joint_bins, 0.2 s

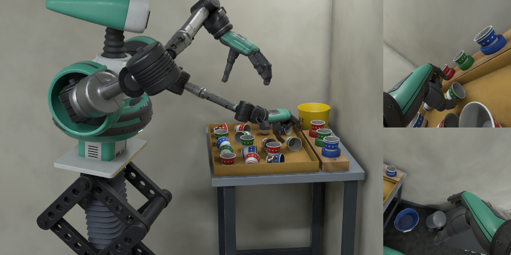R joints 121 28 -77 110 -98 100 -101, 431 -6 387, 0 0 -100, 100 0 0, 96, tips 15 -12 123, 21 106 124, 4 106 125, -13 107 122, -28 104 102. L joints 1 68 -17 115 -9 -69 83, 499 469 66, 32 41 -85, -73 -47 -50, 37, tips 15 -11 124, 15 -83 125, 6 -43 74, -10 -40 66, -22 -39 60. Torso joints 251. Base. Camera 719 -1469 748, -28 91 -32, 96 28 -4

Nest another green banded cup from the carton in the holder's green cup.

128 128 128 128 128 128 128 255 128 128 128 128 128 128 128 128 128 128 128 128 128 128 128 130 125 126 124 125 130 127 99 128 128 128 128 128 128 128 128 128 128 128 128 128 128 128 128 128 128 128
